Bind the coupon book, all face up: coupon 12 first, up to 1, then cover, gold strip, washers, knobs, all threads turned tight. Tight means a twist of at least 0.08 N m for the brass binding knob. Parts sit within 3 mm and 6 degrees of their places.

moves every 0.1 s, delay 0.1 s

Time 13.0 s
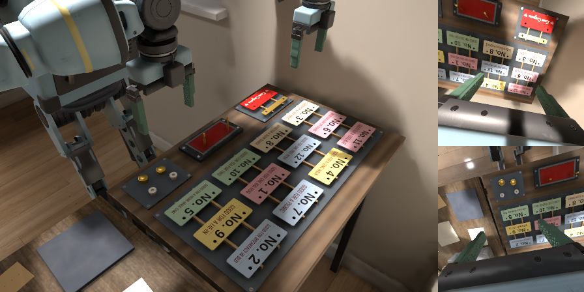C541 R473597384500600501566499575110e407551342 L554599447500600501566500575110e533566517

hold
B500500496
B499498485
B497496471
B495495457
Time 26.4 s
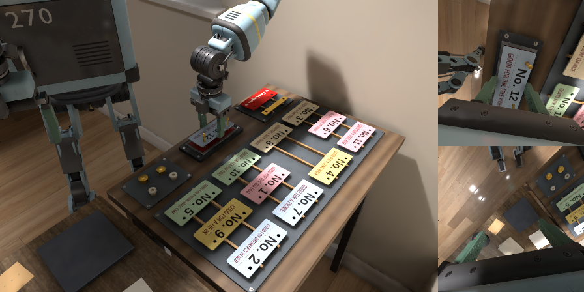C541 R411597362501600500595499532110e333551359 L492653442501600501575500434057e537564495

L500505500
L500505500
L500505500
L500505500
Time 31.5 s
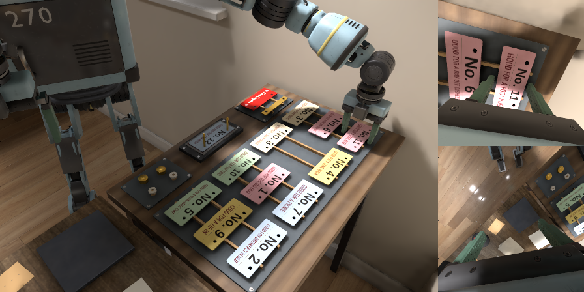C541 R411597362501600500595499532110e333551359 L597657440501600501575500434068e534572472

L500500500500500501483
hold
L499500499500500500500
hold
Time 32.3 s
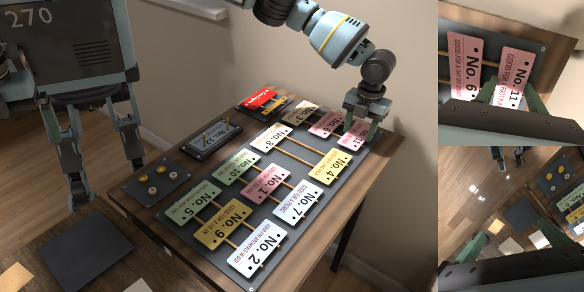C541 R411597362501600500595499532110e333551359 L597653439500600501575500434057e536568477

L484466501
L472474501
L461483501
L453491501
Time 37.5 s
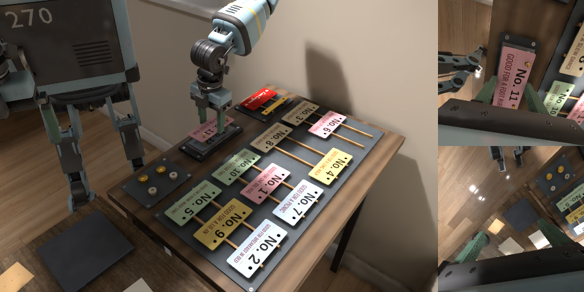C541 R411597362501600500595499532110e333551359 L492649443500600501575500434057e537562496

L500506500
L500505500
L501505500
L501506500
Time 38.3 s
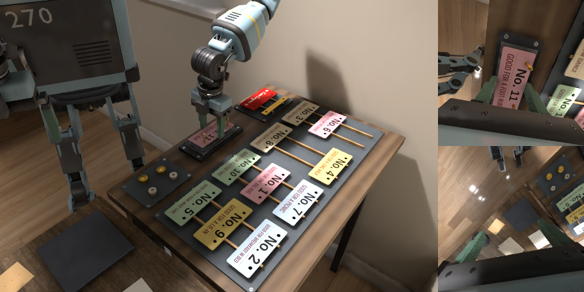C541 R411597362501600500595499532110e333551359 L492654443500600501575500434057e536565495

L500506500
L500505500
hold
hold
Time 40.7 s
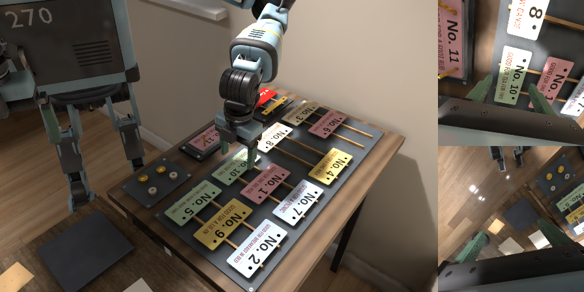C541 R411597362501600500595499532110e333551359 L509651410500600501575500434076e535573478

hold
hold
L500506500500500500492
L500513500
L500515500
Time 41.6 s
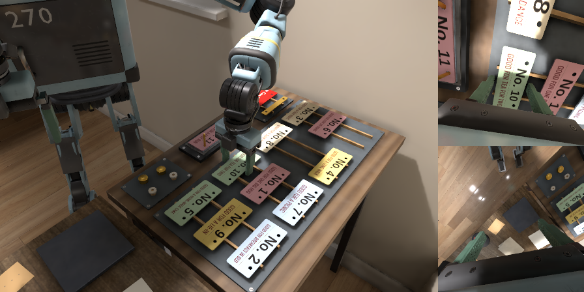C541 R411597362501600500595499532110e333551359 L509657410500600502575501434068e533575477

L500500500500500500483
hold
hold
hold
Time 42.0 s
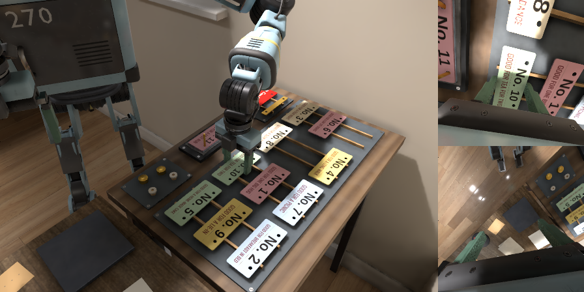C541 R411597362501600500595499532110e333551359 L509657410500600502575501434057e533575477

L500499500
L500491500
L499481502
L495469509
L491462518
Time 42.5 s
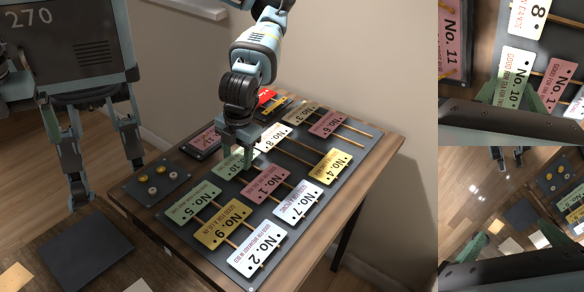C541 R411597362501600500595499532110e333551359 L508650412500600502575501434057e535572479

L484469531
L477482543500500500500
L475493548
L475498547
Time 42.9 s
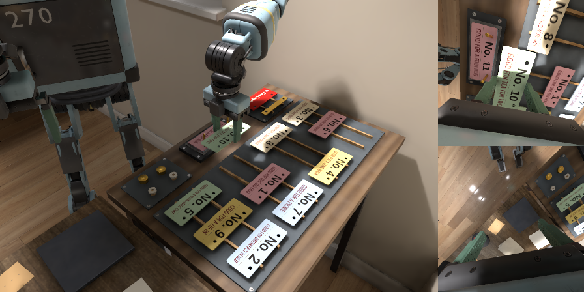C541 R411597362501600500595499532110e333551359 L499640428501600501575500434057e537563490

L479502540
L483505532
L490508519
L495509508
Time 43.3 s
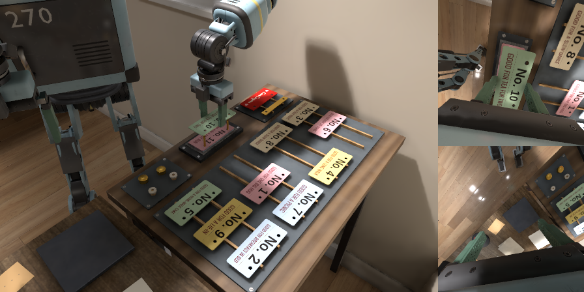C541 R411597362501600500595499532110e333551359 L492642442501600501575500434057e537559497

L499506502
hold
hold
L500500500
hold
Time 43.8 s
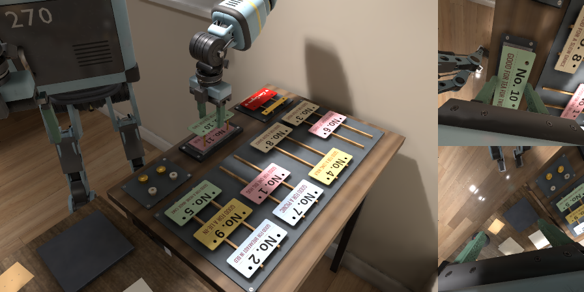C541 R411597362501600500595499532110e333551359 L492643442501600501575500434057e537560497

hold
L500501500
L500503500499500500500
L500505500
L500505500
L500505500
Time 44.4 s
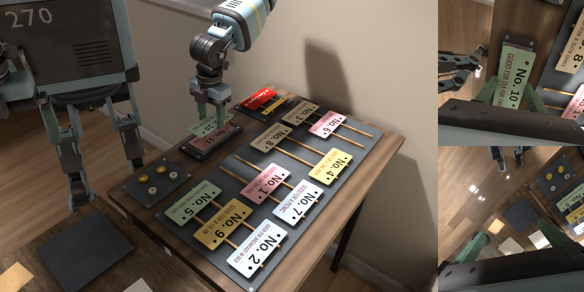C541 R411597362501600500595499532110e333551359 L492645442501600500575500434057e537560497

L500506500
L500506500
L500505500
L500505500
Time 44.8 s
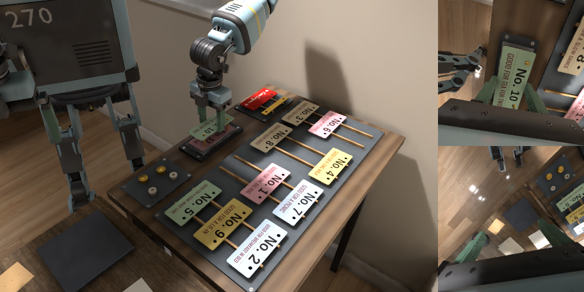C541 R411597362501600500595499532110e333551359 L492647442501600500575500434057e537562496

L500505500
L500505500
L500506500
L500506500
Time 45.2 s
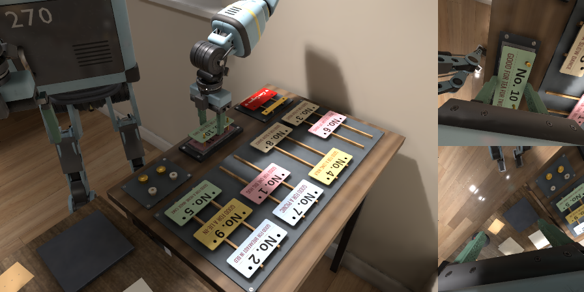C541 R411597362501600500595499532110e333551359 L492650442501600501575500434057e537563496

L500505500
L500505500
L500505500
L500505500
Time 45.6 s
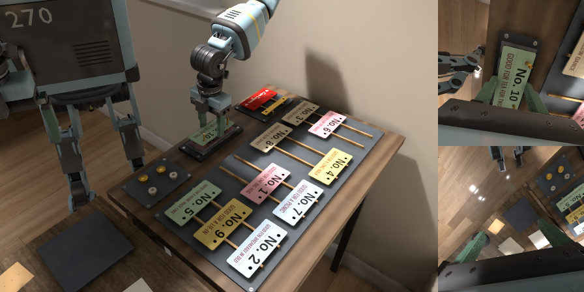C541 R411597362501600500595499532110e333551359 L492652442501600500575500434057e536564495

L500505500
L500506500
L500506500
L500504500
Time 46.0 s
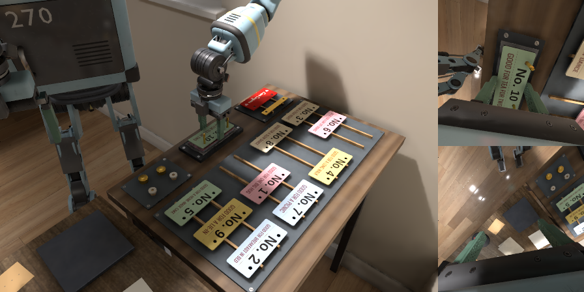C541 R411597362501600500595499532110e333551359 L492655442501600501575500434057e536566495

hold
hold
L500501500500499500510
L500501500500499500508
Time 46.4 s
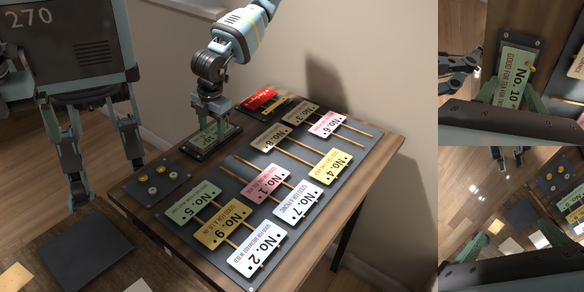C541 R411597362501600500595499532110e333551359 L492655442501600500575500434063e536566495

hold
hold
L500495500
L500487500
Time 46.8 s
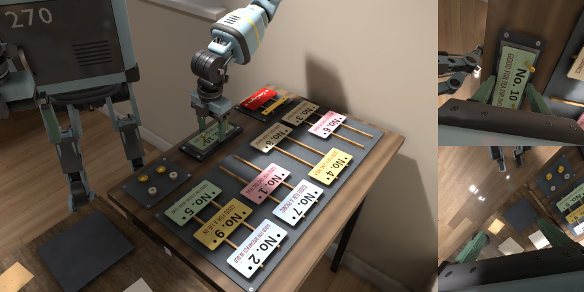C541 R411597362501600500595499532110e333551359 L492654442500600501575500434065e536566495

L501478495
L502470485
L503472472500501500511
L504482457e500512473
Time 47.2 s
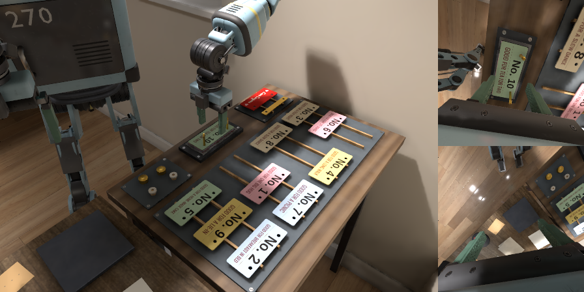C541 R411597363501600500595499532110e333551359 L493643436501600500575500434069e537563493

L504492448
L505497445
L505500446
L505501446
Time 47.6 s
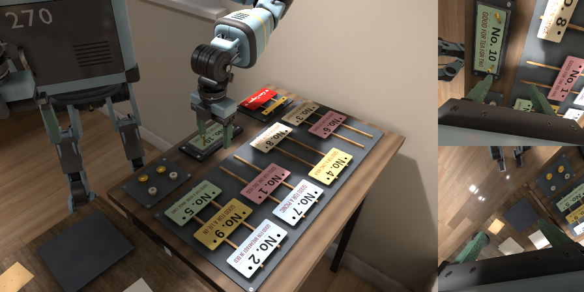C541 R411597362501600500595499532110e333551359 L495642413500600501575500434076e535573477

L505500446
L505500445
L505500445
L505501446e482505456
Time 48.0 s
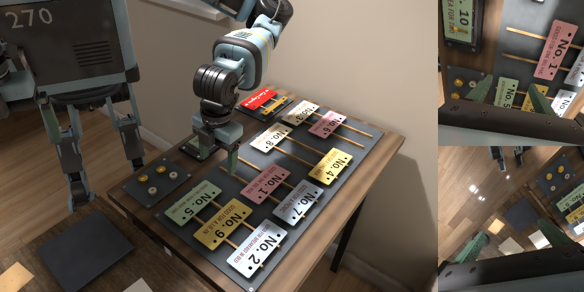C541 R411597362501600500595499532110e333551359 L497642390500600501575500434076e528579459

L505503447
L505506448
L504513457
L503519470
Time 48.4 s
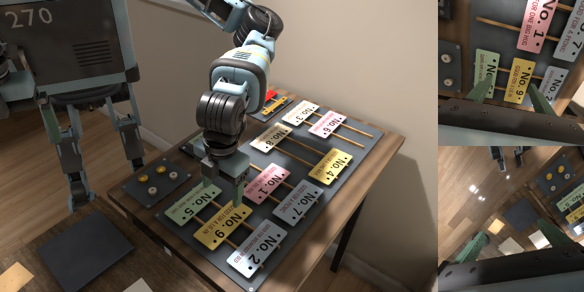C541 R411597362501600500595499532110e333551359 L499644368500600501575501434076e519581442

L502521484
L502516494
L501510499
L500505501500500500500
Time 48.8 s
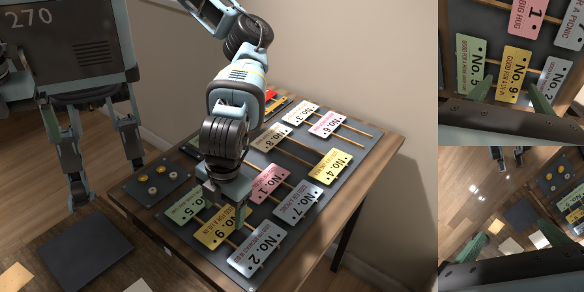C541 R411597362501600500595499532110e333551359 L500651364501600501575500434076e515583438

hold
hold
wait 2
L500506500500500500492
L500512500
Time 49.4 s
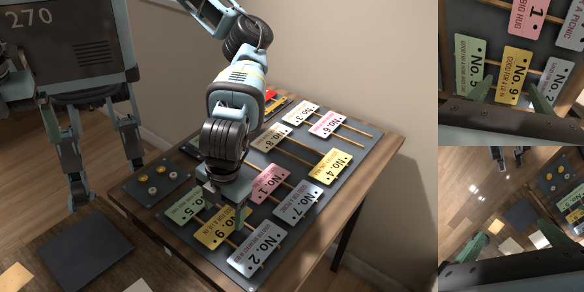C541 R411597362501600500595499532110e333551359 L500652364500600501575500434075e515583438

L500515500
L501511500
L501506500
L500502500
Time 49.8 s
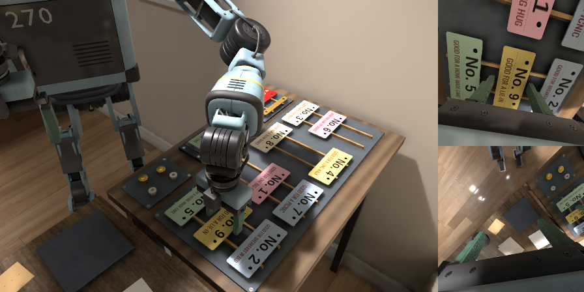C541 R411597362501600500595499532110e333551359 L500657364500600501575500434068e513585438

hold
L500500500500500500483
hold
hold
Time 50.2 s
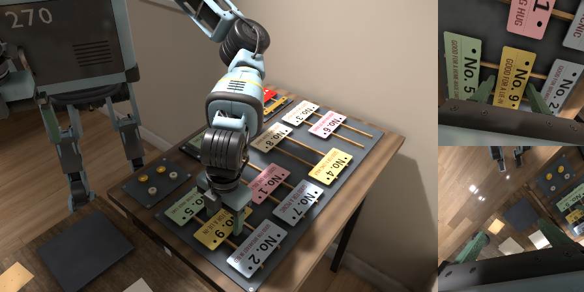C541 R411597362501600500595499532110e333551359 L500657364500600501575500434058e513585438

hold
L500499500
L500492500
L500483501
L499471508
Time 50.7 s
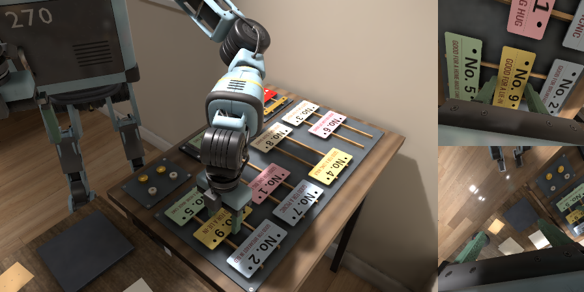C541 R411597362501600500595499532110e333551359 L500655364500600501575500434057e514584438

L498463518
L497469532e525487526
L496481544
L495492552
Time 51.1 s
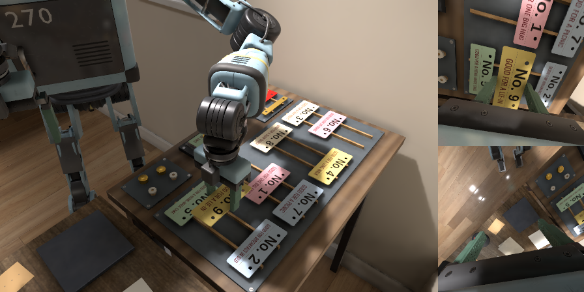C541 R411597362501600500595499532110e333551359 L499642374501600500575499434057e524579449

L495497554
L495500554
L495500554
L495500554
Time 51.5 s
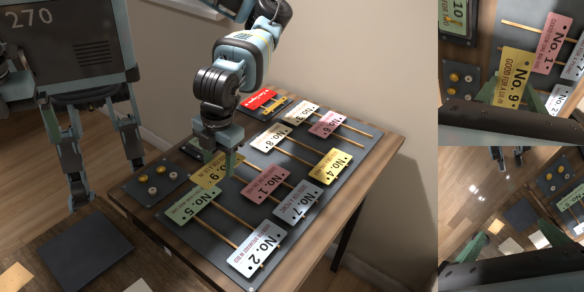C541 R411597362501600500595499532110e333551359 L496640397501600500575500434057e532576467

L494500554
L494500554
L495500553
L495500551
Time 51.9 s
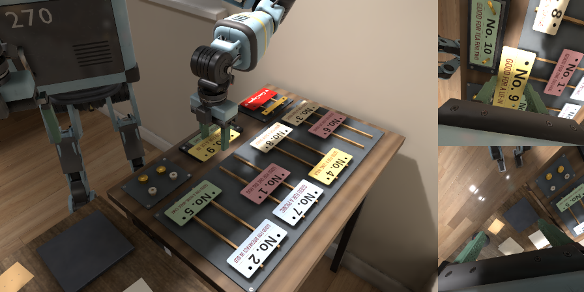C541 R411597362501600500595499532110e333551359 L494640420501600500575500434057e536569484

L495501548
L496503540
L497506531500499500500
L498508518
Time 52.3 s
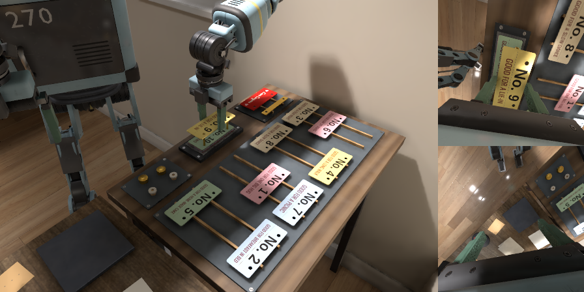C541 R411597363501600500595499532110e333551359 L492641439500600500575500434057e537560496

L499508508
L500505502
hold
hold
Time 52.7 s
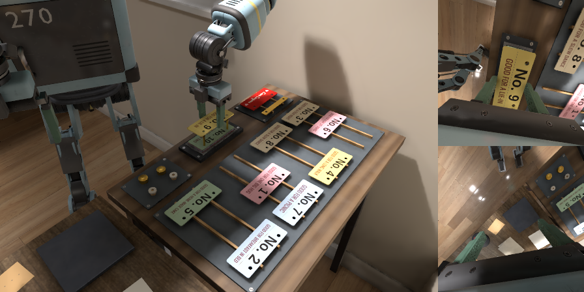C541 R411597362501600500595499532110e333551359 L492643442500600501575500434057e537560497

hold
L501502500
L501504500
L501505500
L500505500
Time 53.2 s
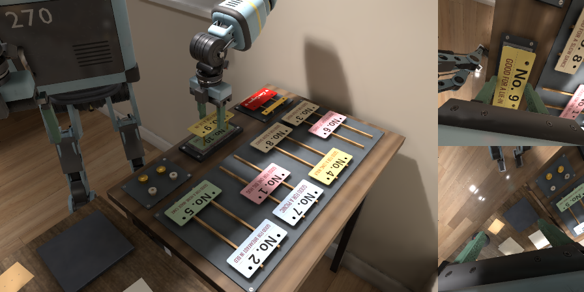C541 R411597362501600500595499532110e333551359 L492644442500600500575500434057e537560497

L500505501
L500506501
L500505500
L500505499
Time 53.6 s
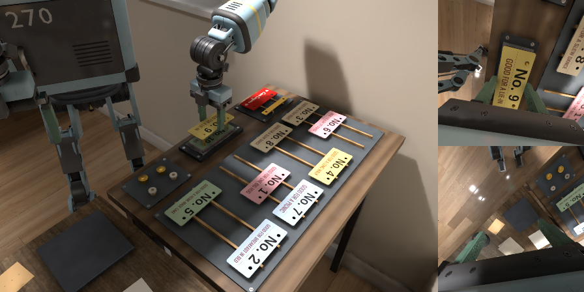C541 R411597362501600500595499532110e333551359 L492647443501600501575500434057e537561497

L500500500
hold
hold
hold
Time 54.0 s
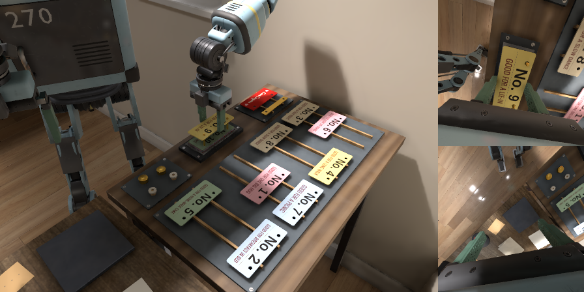C541 R411597362501600500595499532110e333551359 L492647443501600501575500434057e537561497

hold
hold
L500500499
L500499499
L500498499
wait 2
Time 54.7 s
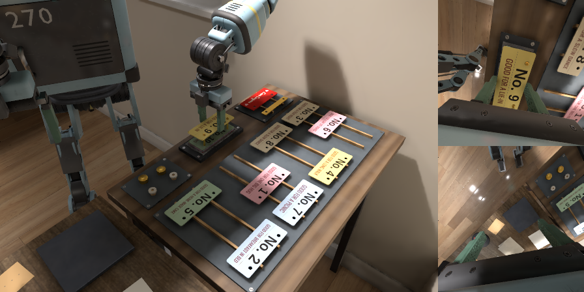C541 R411597362501600500595499532110e333551359 L492646442501600500575500434057e537561497

L500502500
L500504500
L500505500
L500506500
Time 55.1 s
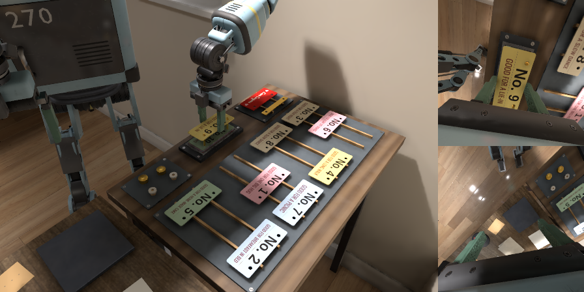C541 R411597362501600500595499532110e333551359 L492647442500600500575500434057e537562497

L500507500
L500499500500500500500
hold
hold
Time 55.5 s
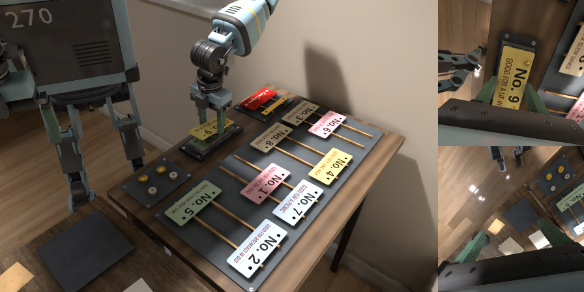C541 R411597362501600500595499532110e333551359 L492648442500600500575499434057e537562497

hold
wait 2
L500500500501500500500
L500499500
hold
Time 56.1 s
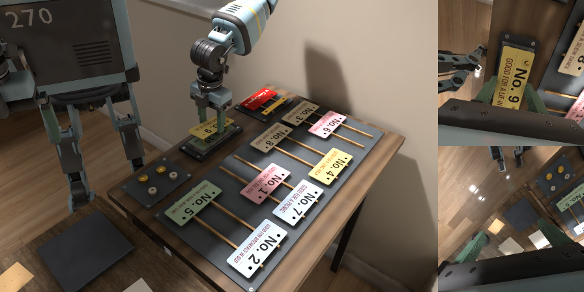C541 R411597362501600500595499532110e333551359 L492648442500600501575500434057e537562496

L501499500
hold
L500502499
L500504499
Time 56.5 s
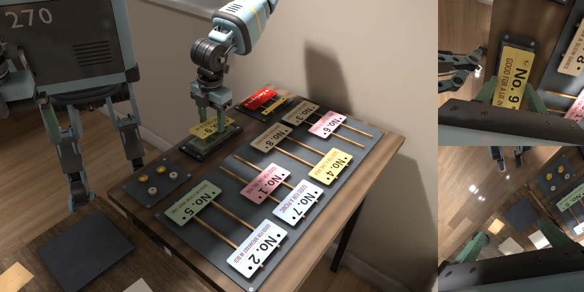C541 R411597362501600500595499532110e333551359 L492648442500600501575500434057e537562496

L500506500
L500506500
L500500500
hold
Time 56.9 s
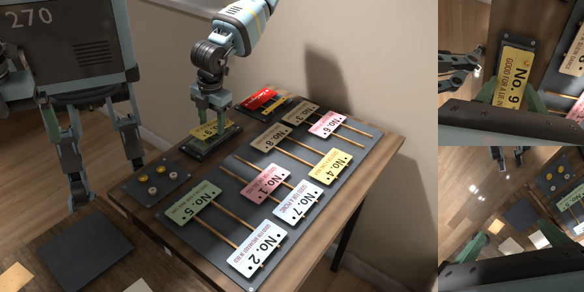C541 R411597363501600500595499532110e333551359 L492649442500600500575500434057e537563496

hold
hold
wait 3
L500499500
L500498500
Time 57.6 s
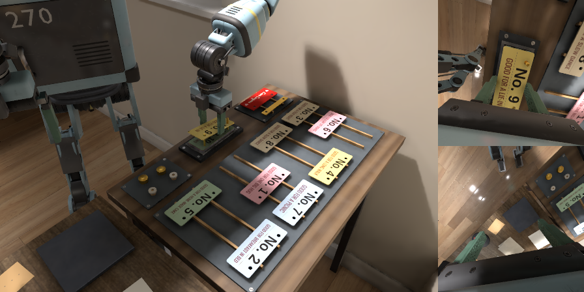C541 R411597362501600500595499532110e333551359 L492649442500600501575500434057e537563496

L500498501
L499499501
L499502501
L500504501
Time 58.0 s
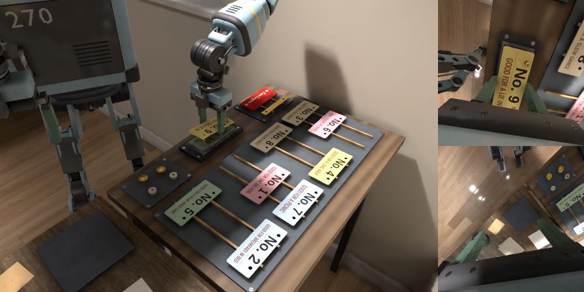C541 R411597362501600500595499532110e333551359 L492648442500600501575500434057e537563496

L500505500
L500505500
L500505500
L500504500
